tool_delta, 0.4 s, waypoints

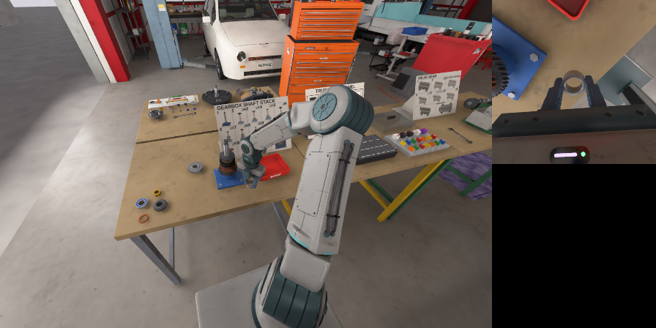R 21 653 549, -1 100 -1, 86 1 -51, 34. Camera 722, 0 69 72, 100 0 0

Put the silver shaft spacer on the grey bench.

R499504551500500501490
